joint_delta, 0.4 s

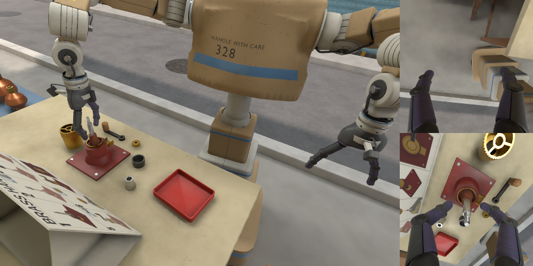R joints 116 44 -129 90 -68 17 -62, 422 -391 932, 0 0 -100, -97 -26 0, 54, tips 0 -35 146, 0 35 146. L joints -50 136 43 122 -62 14 -110, 338 330 955, 0 0 -100, 0 -100 0, 126, tips 0 75 146, 0 -74 147. Torso joints 509. Base. Camera 842 93 1368, -76 -23 -61, -33 94 6

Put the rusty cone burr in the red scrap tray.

R479500500497515487502491t500504500i500495500 B500500500
